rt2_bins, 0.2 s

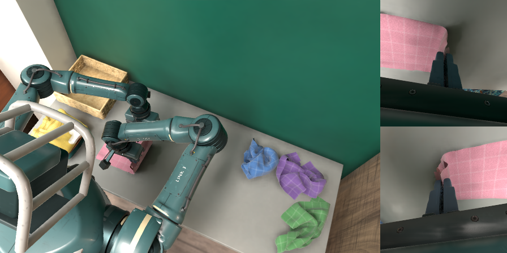R 323 -20 877, 8 -15 -99, -1 99 -15, 3. L 426 -19 877, -15 -15 -98, 2 -99 15, 3. Base. Camera -15 -329 1911, 46 15 -88, 39 -92 5

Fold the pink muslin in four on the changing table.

0 129 145 130 118 127 128 254 128 147 130 119 127 129 255 128 128 128
